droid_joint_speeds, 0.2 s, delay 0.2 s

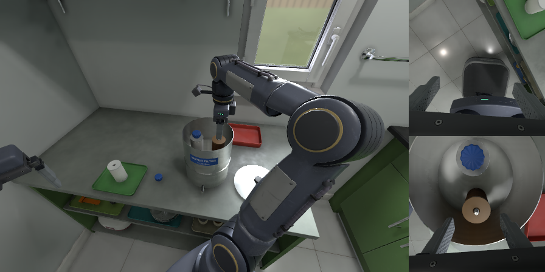R joints 1 -4 -17 89 -20 88 -57, 337 -417 267, 0 0 -100, 63 -78 0, 68. L joints -27 18 2 75 -18 97 28, 429 121 312, 0 0 -100, 0 -100 0, 110. Torso joints 411. Base. Head -43 42. Camera 33 -57 652, 55 -50 -67, -68 -74 0

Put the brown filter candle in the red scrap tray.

[0.09, 0.09, -0.10, 0.31, 0.05, -0.39, -0.05, 0.38, 0.00, 0.00, 0.00, 0.00, 0.00, 0.00, 0.00, 0.00, 0.000, 0.000, 0.000, 0.00, 0.00, 0.00]
